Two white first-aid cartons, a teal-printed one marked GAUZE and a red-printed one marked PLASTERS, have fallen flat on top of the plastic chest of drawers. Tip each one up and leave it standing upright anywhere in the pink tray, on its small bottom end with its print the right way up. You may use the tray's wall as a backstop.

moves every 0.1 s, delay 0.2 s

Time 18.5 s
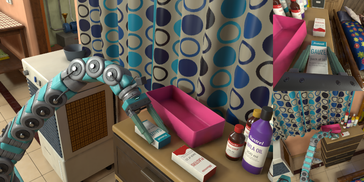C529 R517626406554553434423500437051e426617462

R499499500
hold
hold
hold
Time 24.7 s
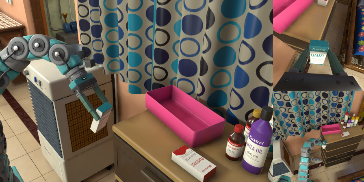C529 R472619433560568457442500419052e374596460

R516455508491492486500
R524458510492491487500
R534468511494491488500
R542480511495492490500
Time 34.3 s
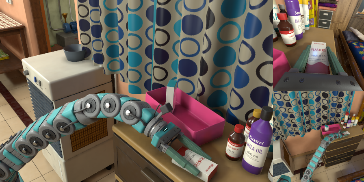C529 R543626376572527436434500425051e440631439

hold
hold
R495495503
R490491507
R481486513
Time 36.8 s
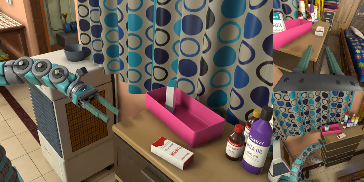C529 R481620426578528443441500419041e366604472

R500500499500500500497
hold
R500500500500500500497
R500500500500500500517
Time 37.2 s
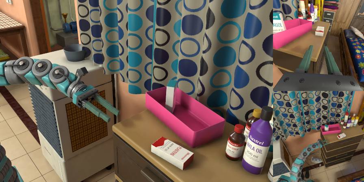C529 R481620425578527443441500419035e366604472

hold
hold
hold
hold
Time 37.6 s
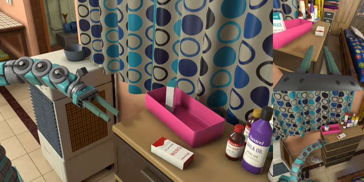C529 R481620426578527443441500419041e366605472

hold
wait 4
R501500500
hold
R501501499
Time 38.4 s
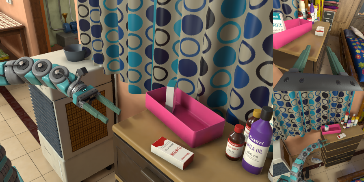C529 R481620426578527443441500419052e366605472

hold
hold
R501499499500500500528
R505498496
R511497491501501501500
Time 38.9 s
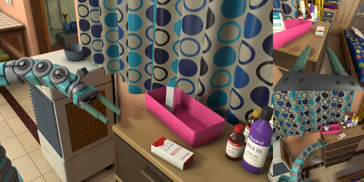C529 R481621425578527443441500419052e367605472

R522495483502502502500
R531493476502503502500
R536492472502503502500
R538492470502503503500
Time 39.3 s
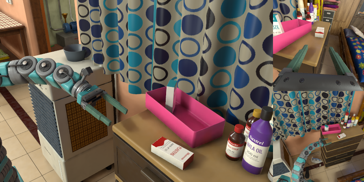C529 R488619420576531442439500420079e377603465

R539490470501503502500
R538490471501503502500
R534491474501503501500
R529493477501503501500
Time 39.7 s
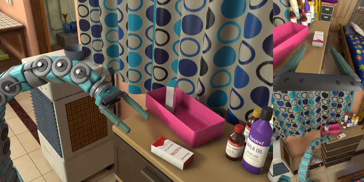C529 R505615407571537441436500423080e400605455

R523493480
R518494486499501499500
R511495491499502499500
R505497497499501500500
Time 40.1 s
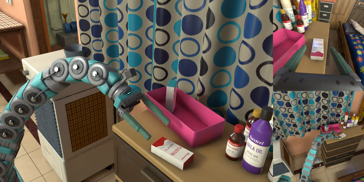C529 R518613397568541440434500425080e418612451

hold
hold
hold
hold
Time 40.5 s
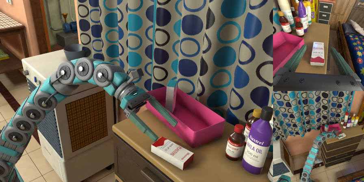C529 R520612396568541439433500426080e421614452

hold
R497498500
hold
hold
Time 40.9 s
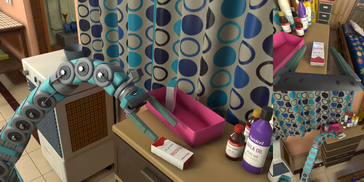C529 R520612396568541439433500426080e421613452

R498498501
hold
R499498500500500500497
R502501497501500500500
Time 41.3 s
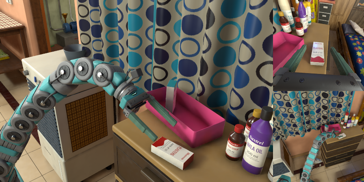C529 R520612396568541439433500426080e420613452

R506505493501499501500
R512510488501498502497e517511489
R517513484502498502500e527519484
R516516484503498502497e527522483
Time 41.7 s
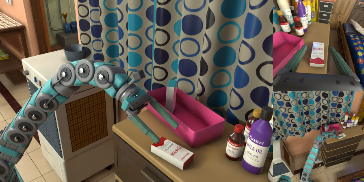C529 R523614393568543440434500425074e425616449

R514516488502497502500e520518484
R509514491501498501497e505506489
R505514494
R502511498500500500497
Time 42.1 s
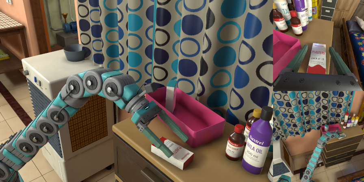C529 R529622387568547444437500423068e434624443

R500507500
R498503500500500499497
hold
R499499501500500500497
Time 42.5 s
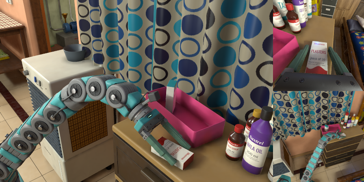C529 R530626386568547444436500423062e431621442

hold
R499499500500500500497
hold
R499499500500500500497
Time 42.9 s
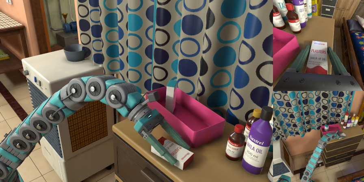C529 R530626386568547444436500423056e431621443

hold
R499499501500499500497
hold
hold
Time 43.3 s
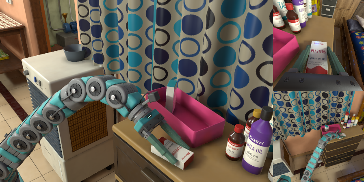C529 R530626386568547444437500423052e431621442

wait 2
R495494503
R489490507
R480485514
R472483521
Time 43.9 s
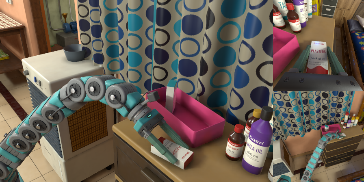C529 R529625387569547444437500422052e428619443

R465488526
R462495528501499500500
R460497531501498501500
R458499532501498501500
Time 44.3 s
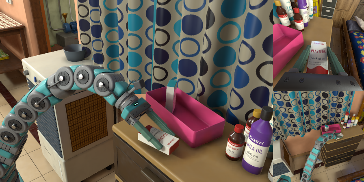C529 R517620397569546444437500422052e410609450

R458498533501498501500
R457498534501498501500
R458499534501498502500
R459501533
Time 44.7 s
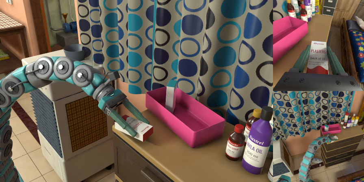C529 R499620412571545446439500420052e387602460

R463502530501499501500
R468505526501499501500
R477506520e478500515
R487504513e488501510
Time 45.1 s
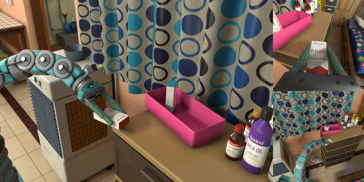C529 R481621425572545447441500419052e369601469

R494502506e495500503
Re499499500
R501500500501500501500
hold
